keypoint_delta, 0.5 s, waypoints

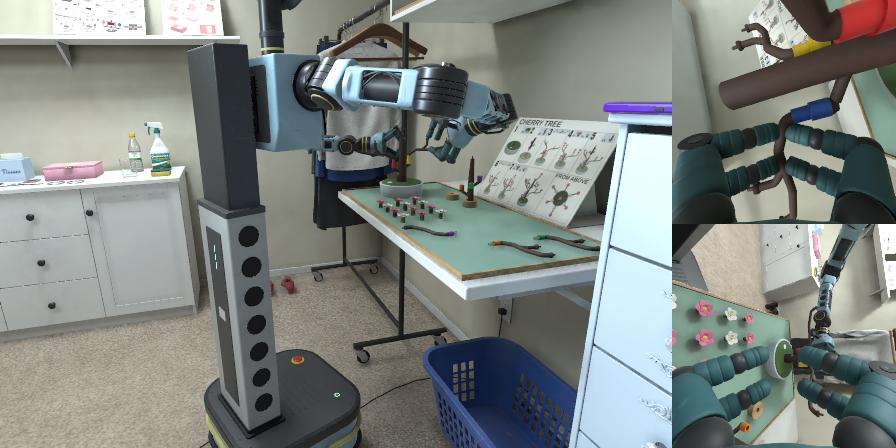R 262 137 1206, -62 42 66, -7 -87 49, 24, tips 19 -20 109, 19 20 109, -19 21 109, -19 -21 109. L 254 166 1541, 98 -1 -21, 8 95 29, 3, tips 19 8 107, 19 -10 108, -19 -11 108, -19 9 107. Base. Camera 1168, -1 29 96, 100 3 0

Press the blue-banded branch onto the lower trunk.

R500500500500503497499495501t500500500i500500500m500500500r500500500 L500497500500504502499495499t500503500i500498500m500497500r500503500 B500500500
